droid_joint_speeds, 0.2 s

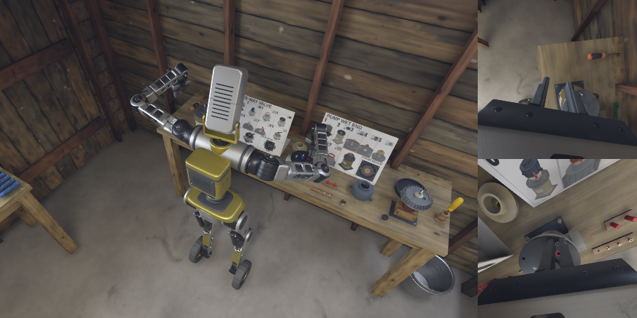R joints 57 42 -52 74 -117 96 37, 523 -313 112, 0 0 -100, -24 -97 0, 10. L joints 121 87 -105 103 -107 103 83, 380 531 313, 12 36 -93, 95 -32 0, 32. Torso joints 464. Base. Camera -701 -493 1352, 58 32 -75, 50 -86 2

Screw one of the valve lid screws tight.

[-0.08, -0.09, 0.20, -0.06, -0.12, 0.12, 1.94, 1.00, 0.00, 0.00, 0.00, 0.00, 0.00, 0.00, 0.00, 0.71, 0.000, 0.000, 0.000, 0.00]
